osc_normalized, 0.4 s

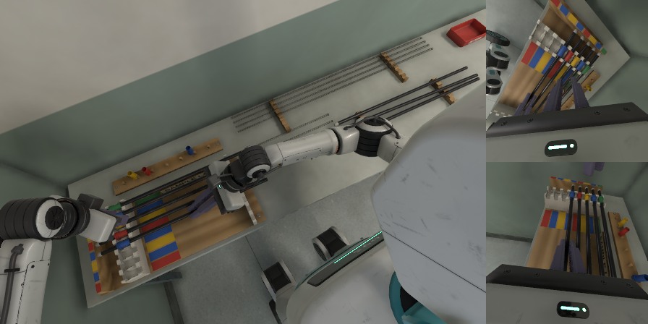R 425 245 66, 9 76 -65, 99 -11 0, 11. L 479 404 169, 20 -2 -98, 76 63 14, 23. Base. Camera 201 147 775, 37 -13 -92, -50 -86 -8

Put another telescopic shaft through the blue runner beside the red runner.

[0.000, 0.000, 0.000, 0.000, 0.000, 0.000, 0.59, 0.000, 0.000, 0.000, 0.000, 0.000, 0.000, 0.56, 0.000, 0.000, 0.000]
